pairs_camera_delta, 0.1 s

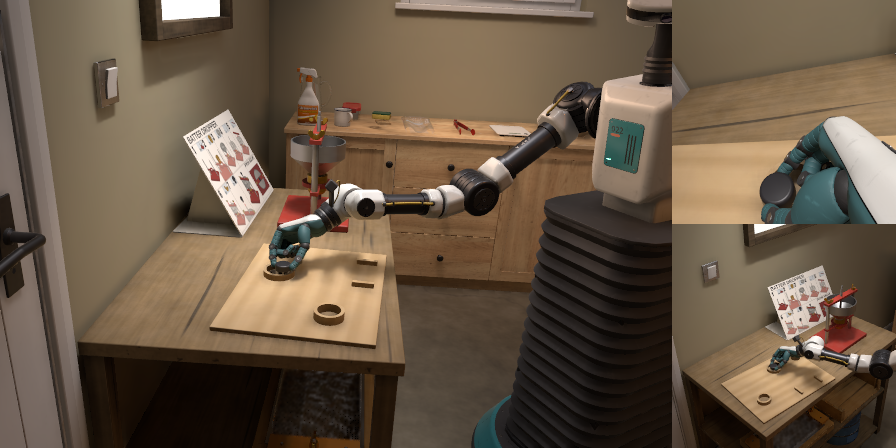R -120 89 1299, -26 87 -43, -95 -15 27, 17, tips 15 23 124, 15 67 125, 7 43 74, -10 40 66, -21 39 59. Base. Camera 595, 5 -93 -36

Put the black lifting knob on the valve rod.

position x=+0 y=+0 z=+0 grip=-17 thumb thumb_x=+5 thumb_y=+42 thumb_z=-19 index index_x=+7 index_y=-39 index_z=-20 middle middle_x=+0 middle_y=+0 middle_z=-2 ring ring_x=+0 ring_y=+0 ring_z=-2 little little_x=+1 little_y=+0 little_z=-2 | base forward=+0 left=+0 turn_left=+0.0
